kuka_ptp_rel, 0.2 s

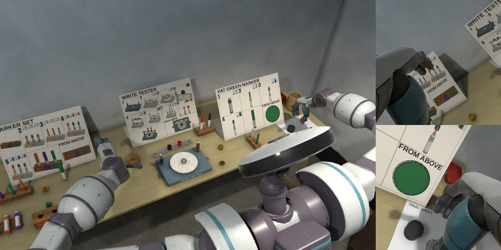R joints 96 83 -84 83 80 -41 15, 704 -719 111, 0 0 -100, 98 -18 0, 54, tips 22 21 153, 34 95 154, 9 95 154. L joints 121 77 -106 125 21 -54 75, 726 375 241, 44 12 -89, -90 0 -44, 119, tips 21 31 141, 30 -147 142, 6 -147 143. Torso joints 457. Base. Camera -268 465 1309, 66 -32 -67, -43 -90 1

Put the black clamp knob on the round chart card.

R: PTP_REL {A1 -1.44, A2 -1.21, A3 -0.35, A4 -0.62, A5 -0.67, A6 1.79, A7 0.65}
R: GRIP(54.2)
